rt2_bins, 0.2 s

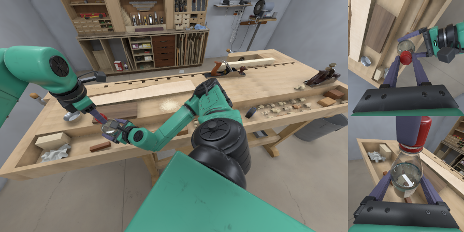R 508 -174 1039, 94 6 -35, 13 -97 19, 71. L 481 -157 1149, 18 -16 -97, -97 15 -20, 33. Camera 96 -68 1482, 35 -55 -76, -84 -54 0

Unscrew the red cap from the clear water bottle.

0 128 128 128 128 128 128 58 128 129 128 116 143 208 180
